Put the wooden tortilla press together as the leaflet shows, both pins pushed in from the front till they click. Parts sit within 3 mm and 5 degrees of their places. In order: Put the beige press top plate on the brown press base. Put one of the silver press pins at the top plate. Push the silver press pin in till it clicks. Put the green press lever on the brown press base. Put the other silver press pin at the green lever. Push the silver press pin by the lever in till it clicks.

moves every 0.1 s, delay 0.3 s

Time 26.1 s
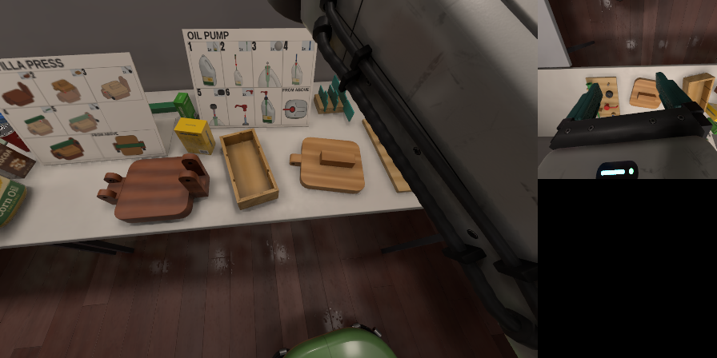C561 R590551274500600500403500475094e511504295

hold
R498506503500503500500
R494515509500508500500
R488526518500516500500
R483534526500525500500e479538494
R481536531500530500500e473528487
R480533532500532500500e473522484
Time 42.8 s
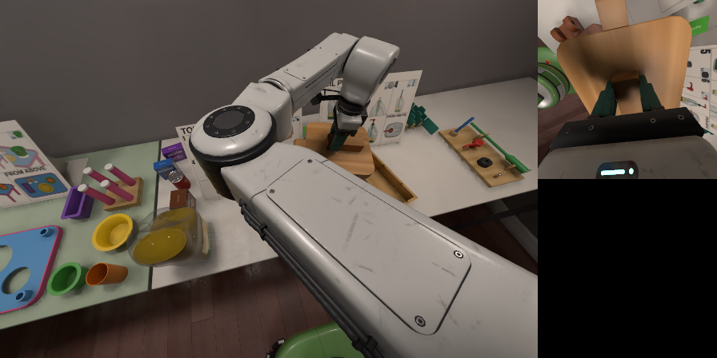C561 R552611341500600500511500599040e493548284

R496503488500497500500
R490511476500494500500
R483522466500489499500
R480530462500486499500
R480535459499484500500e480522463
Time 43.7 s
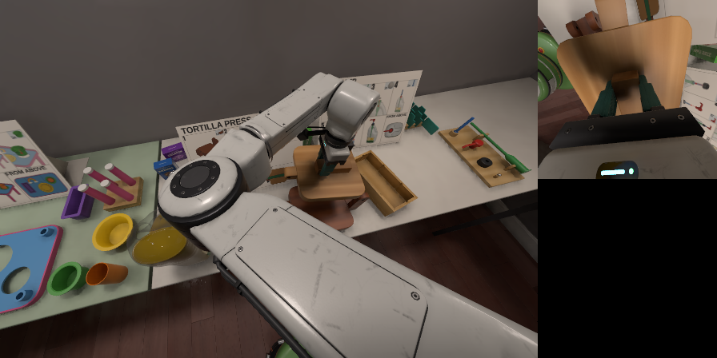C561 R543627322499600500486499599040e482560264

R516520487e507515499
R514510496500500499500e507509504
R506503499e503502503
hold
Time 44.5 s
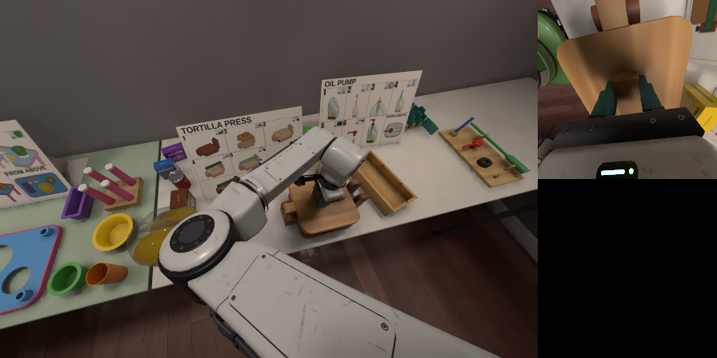C561 R544644308500600500477500597040e482569257

R506501502
R505503501
R501505500
R501509500
R501512500
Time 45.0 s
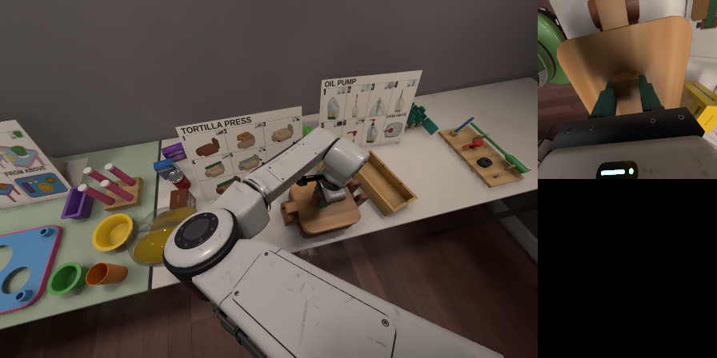C561 R546646309499600500476500597040e483570258

R500512500
R500510500
R500505500
R501501499
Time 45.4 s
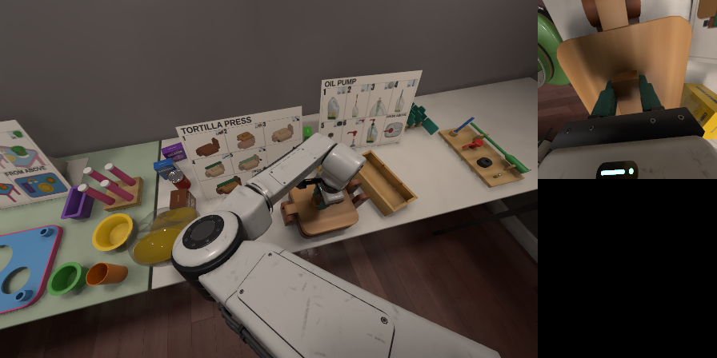C561 R546651309499600500476500597040e484573257

hold
R500498500
R500498500
hold
hold
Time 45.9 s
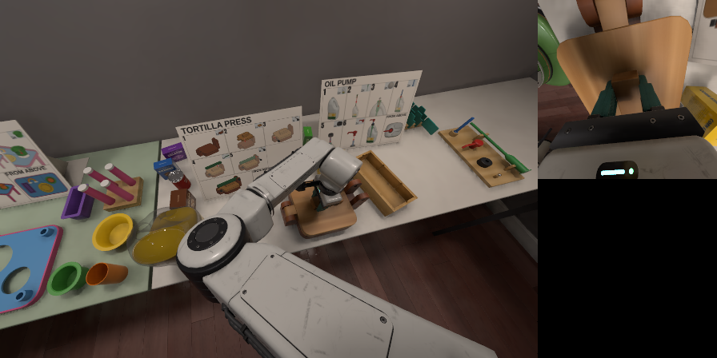C561 R546654309500600500477500597040e485574257

R500501500500500500514
hold
hold
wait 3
R500492499
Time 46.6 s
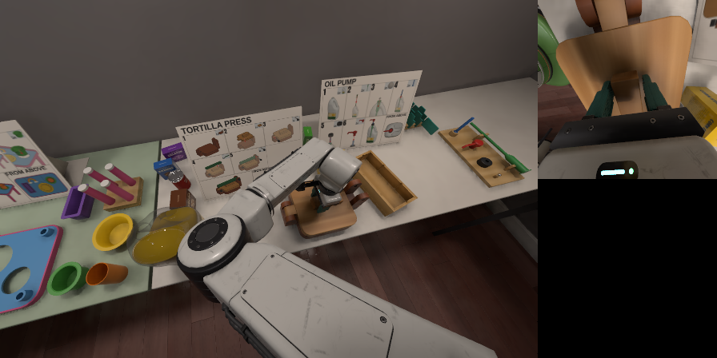C561 R546654309500600500477500597054e485574257

R500479499
R496463502500501505492
R490451505500503515500
R482446509499506524500
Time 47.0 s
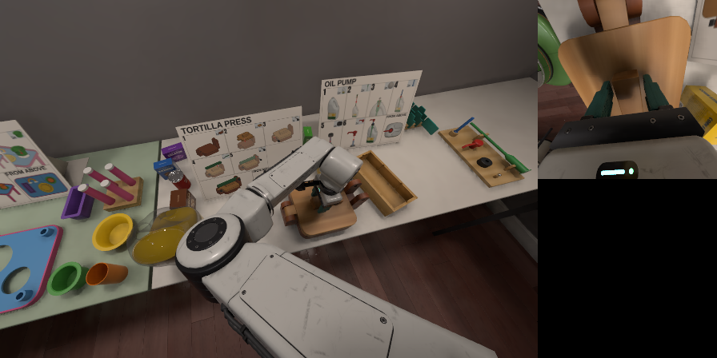C561 R546650309500600500477500597054e484572257

R473447515497507531500e515445554
R467449519496507535500e525430560
R464450522495507536500e535421558
R462450524495507535500e544420550
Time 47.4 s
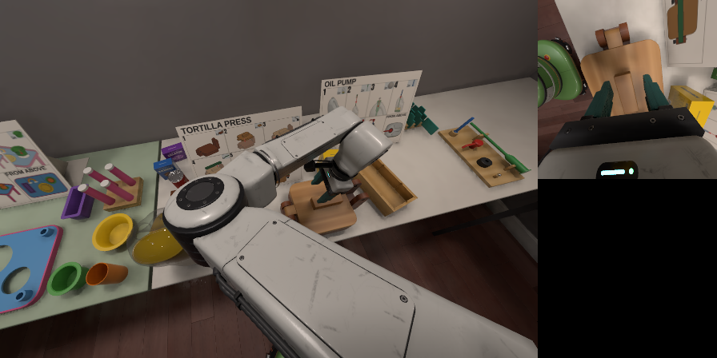C561 R538629312470595500485495599049e486555273

R462448525495506534500e546428538
R467452523496504527500e536450523
R476463517497502516500
R485477510498500507500
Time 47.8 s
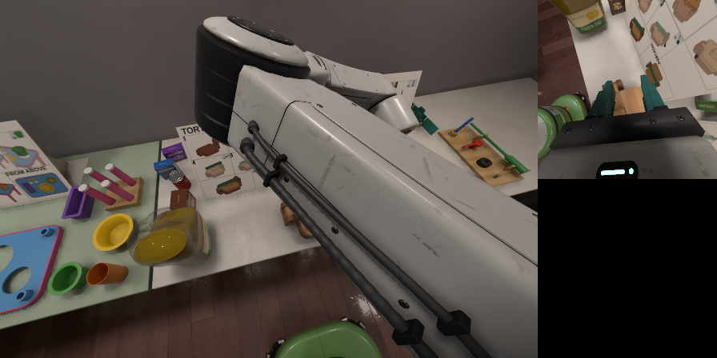C561 R523609322427569500497497600046e502523293

R493490504
hold
hold
hold
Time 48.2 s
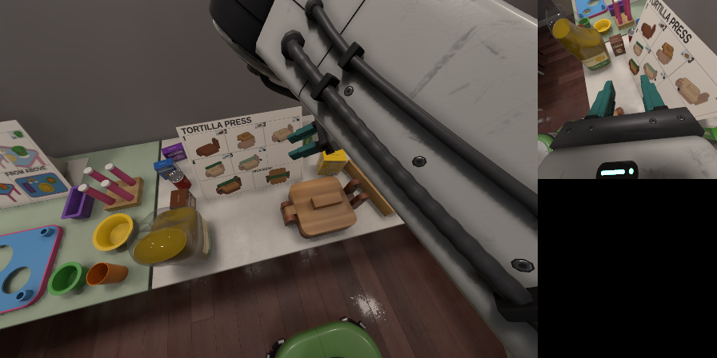C561 R516598327418558499498500600046e506515295

B501501500
B505503500
B509505500
B514506500
B519508500
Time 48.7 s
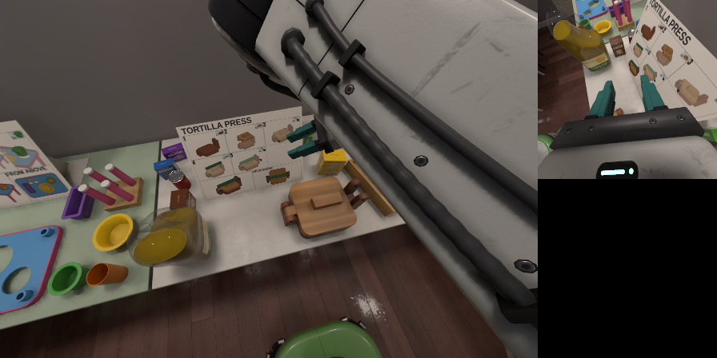C561 R515598327418557499498500600046e505515295

B523511500
B526513500
B529514501
B533515501
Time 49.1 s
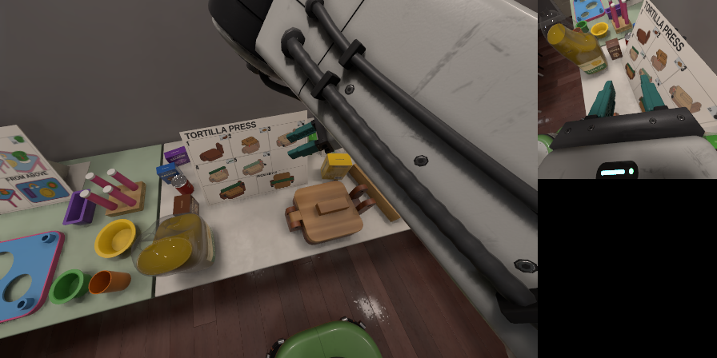C561 R515598327418557499499500600046e506515295

B535516500
B536516500
B536517500
B536517500
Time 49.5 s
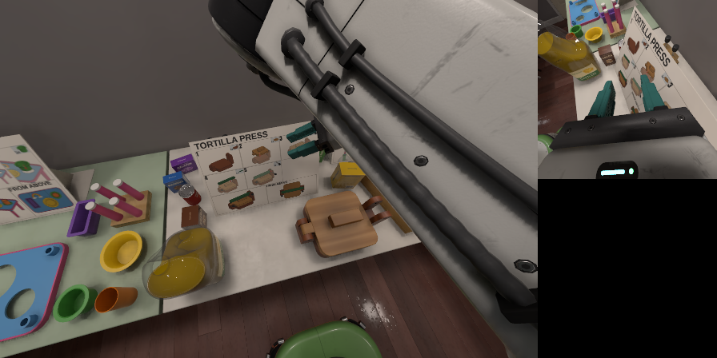C561 R516598327418557499499500600046e506515295

B536517500
B535516501
B532515501
B529514500
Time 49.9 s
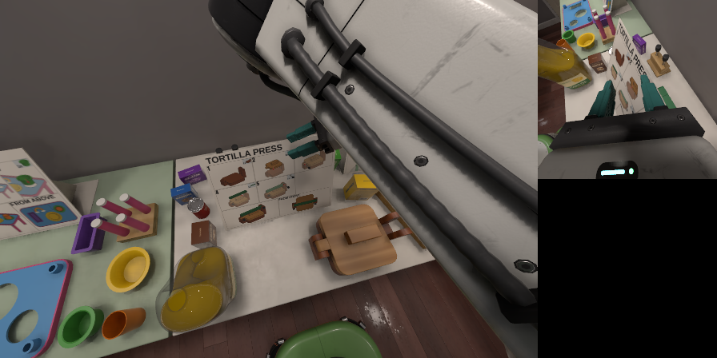C561 R515598327418557499498500600046e505515295

B526512500
B522510500
B518508500
B513506500
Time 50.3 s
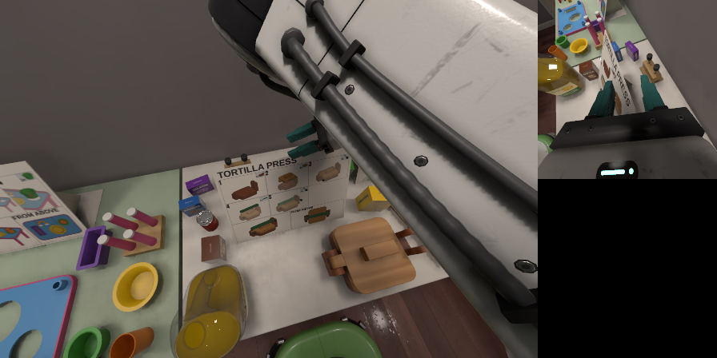C561 R516598327418557499498500600046e506515295

B508504500
hold
hold
hold
